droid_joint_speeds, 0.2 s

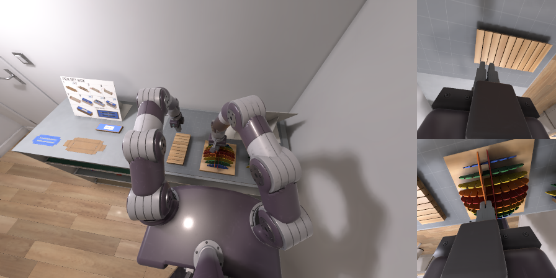R joints -30 47 17 90 0 26 30, 430 22 129, 0 0 -100, -1 -100 0, 1. L joints 11 50 24 68 -1 39 -101, 535 287 136, 1 1 -100, -100 1 -1, 8. Torso joints 890. Base. Camera 13 12 873, 54 8 -84, 15 -99 0

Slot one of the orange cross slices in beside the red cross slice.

[0.00, 0.10, 0.03, -0.06, 0.00, -0.07, 0.00, 1.00, 0.00, 0.00, 0.00, 0.00, 0.00, 0.00, 0.00, 0.90, 0.000, 0.000, 0.000, 0.00]
